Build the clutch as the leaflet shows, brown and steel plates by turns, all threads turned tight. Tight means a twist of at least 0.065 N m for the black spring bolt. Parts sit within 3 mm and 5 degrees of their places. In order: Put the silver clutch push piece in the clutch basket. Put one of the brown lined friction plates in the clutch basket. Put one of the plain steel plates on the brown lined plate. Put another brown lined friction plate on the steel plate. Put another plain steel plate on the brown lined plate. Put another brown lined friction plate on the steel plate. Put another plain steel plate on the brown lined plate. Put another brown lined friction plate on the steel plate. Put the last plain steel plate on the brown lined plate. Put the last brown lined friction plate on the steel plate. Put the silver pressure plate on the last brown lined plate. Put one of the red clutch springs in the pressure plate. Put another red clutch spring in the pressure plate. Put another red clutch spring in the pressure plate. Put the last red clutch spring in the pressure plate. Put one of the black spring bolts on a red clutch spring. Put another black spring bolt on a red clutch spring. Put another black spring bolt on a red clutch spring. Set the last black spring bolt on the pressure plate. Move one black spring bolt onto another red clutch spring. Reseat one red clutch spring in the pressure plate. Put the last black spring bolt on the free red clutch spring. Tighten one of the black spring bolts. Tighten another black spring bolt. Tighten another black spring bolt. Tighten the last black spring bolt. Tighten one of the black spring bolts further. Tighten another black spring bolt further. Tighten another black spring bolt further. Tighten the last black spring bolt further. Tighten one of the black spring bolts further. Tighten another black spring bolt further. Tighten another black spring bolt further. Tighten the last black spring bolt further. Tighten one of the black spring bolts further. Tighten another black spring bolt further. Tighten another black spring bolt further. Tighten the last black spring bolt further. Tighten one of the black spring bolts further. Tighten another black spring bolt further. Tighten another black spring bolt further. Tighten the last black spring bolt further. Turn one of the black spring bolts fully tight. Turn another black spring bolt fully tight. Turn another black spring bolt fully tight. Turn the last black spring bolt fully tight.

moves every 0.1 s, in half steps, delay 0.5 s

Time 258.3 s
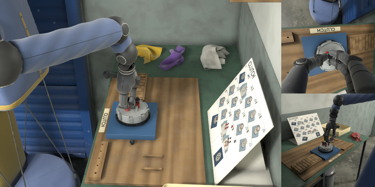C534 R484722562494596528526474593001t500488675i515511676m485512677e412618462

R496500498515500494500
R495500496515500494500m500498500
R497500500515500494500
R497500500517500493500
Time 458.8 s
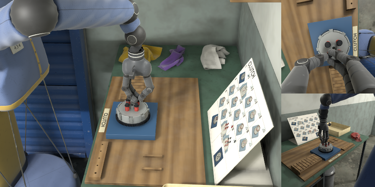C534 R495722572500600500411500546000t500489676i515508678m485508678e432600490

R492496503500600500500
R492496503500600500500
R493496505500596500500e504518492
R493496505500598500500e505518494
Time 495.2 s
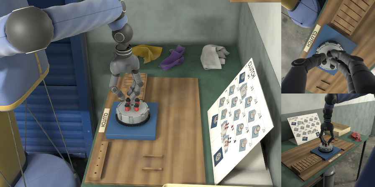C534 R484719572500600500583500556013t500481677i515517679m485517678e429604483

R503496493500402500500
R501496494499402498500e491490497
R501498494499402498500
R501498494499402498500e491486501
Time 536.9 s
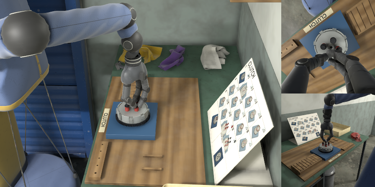C534 R492722562500600500571500571000t500491675i515504675m485510678e428605481

R501490502500454500500e498490504
R501494502500454500500t500501500e497488507
R500496503498454501500
R500500503498454501500
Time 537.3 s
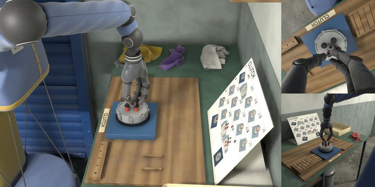C534 R492719562500600500554500584012t500482676i515517678m485516678e425599483

R501504502500456500500
R501510502500456500500
R501514502499454498500t500503500i500497500m500498500
R501514504499454498500t500505500i500495500m500496500e505500504
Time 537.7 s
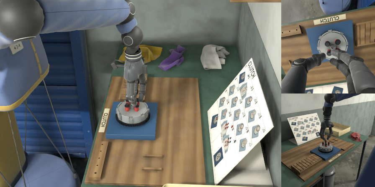C534 R493718562500600500523500597012t500482677i515517678m485517678e425596484

R500512503500456500500t500505500i500495500m500496500e503498505
R500506503500470500500t500505500i500495500m500495500
Rt500505500i500495500m500495500
Rt500501500i500495500m500495500
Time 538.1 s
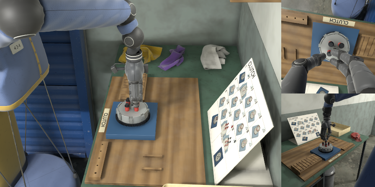C534 R493720562500600500490500600012t500482677i515517678m485517678e426597485

Rt500502499i500499500m500499500
Rt500505497i500497498m500497498
R498502501t500509496i500495497m500495497
R498508501500502500500m500494497
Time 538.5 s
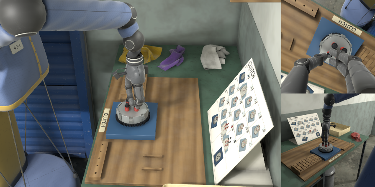C534 R494722562500600500465500594001t500488677i515511678m485512678e426596486

R497506502500524500500t500508497i500495498
R495504503500552500500t500509496i500494497m500494497
R495504503500568500500t500510495i500494497m500493497e506520491
R496504505500572500500t500511495i500494497m500492497
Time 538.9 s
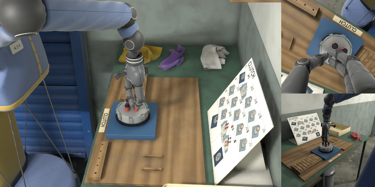C534 R494722562500600500465500594000t500489676i515509678m485510678e426596486

R496504505500552500500
hold
hold
hold
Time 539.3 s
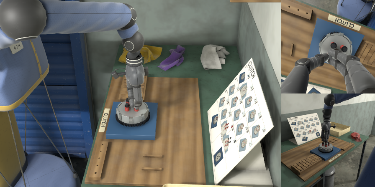C534 R493723562500600500494500600000t500490676i515507677m485511677e426598484

R499504506498520501500
R500506507498538501500e508510501
R500506507500530500500
hold
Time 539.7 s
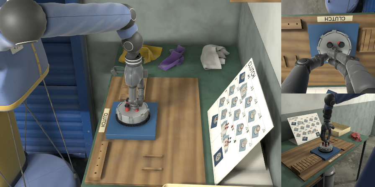C534 R493723562500600500516500599000t500490676i515505676m485511677e426600483

hold
R499508506498520501500
R500510507500536503500
R500510507501530502500
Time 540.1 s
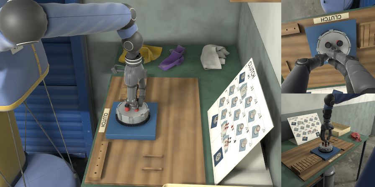C534 R493723562500600500533500594000t500490676i515503675m485510677e427600483

R499508506
R499508506
R499508506498500501500
R499506506i500501501
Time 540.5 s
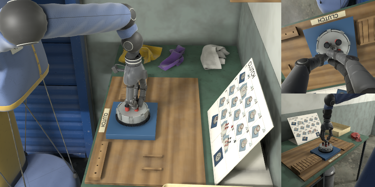C534 R493723562500600500545500590000t500490676i515501674m485509676e427602483

R499498506t500507497i500504502m500497499
R498488504500494500500t500499499i500511503m500503501e496492501
R500480503500460500500t500493501i500515504m500507502e492480506
R502474503500424500500t500492501i500515504m500507501e491476509
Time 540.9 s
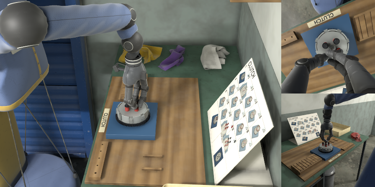C534 R493723562500600500549500587000t500490676i515501674m485509676e427602483

R502474503498404501500i500514504m500505501e491472511
R502478503498398501500i500505501m500502500e491472511
R502482503500398500500i500501500e492476510
R502488503500400500500e494480509
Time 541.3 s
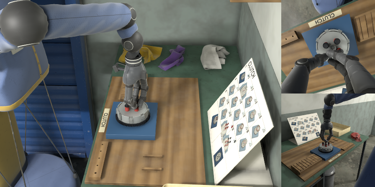C534 R493722562500600500540500592000t500488676i515506675m485512678e426600484

R501492504499398498500e495482511
R499496508499396498500i500499500e498482514
R496496512499394498500
R491496519498394501500
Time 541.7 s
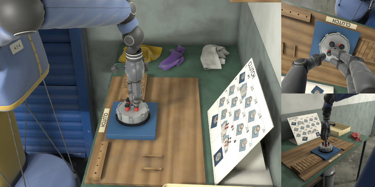C534 R493718562500600500470500596013t500482677i515518678m485517678e425594486

R485498520498394501500e498480518
R481496525500392500500e495474521
R479496529500390500500e497476519
R477498530500390500500e499478520
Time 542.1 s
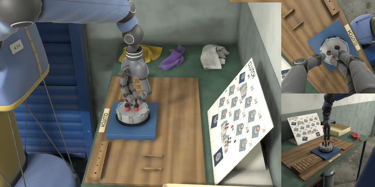C534 R494717563501600500413501550012t500482677i515517678m485516678e424589489

R477498530499388498500e497480519
R478496528500390500500e495480518
R480498521500392500500e495480518
R484498516500394500500
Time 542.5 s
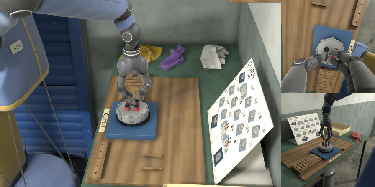C534 R490717568500600500403500476012t500482677i515517678m485516678e423583494

R488502511500396500500
R492506506500398500500e499488513
R495512503500400500500e500488514
R495514503499400498500t500502500i500498500m500498500e503492515
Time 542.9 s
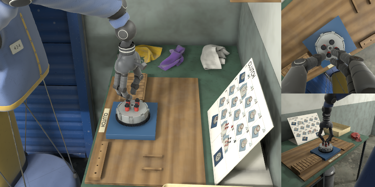C534 R486717573500600500449500414012t500482677i515517678m485516678e422578499

R496516501497400500500t500505500i500495500m500495500e505496514
R494514499498398501500t500505500i500495500e503492515
R496510501500416500500t500505500i500494500m500495500e502494510
R497502502500454500500t500505500i500494500m500495500
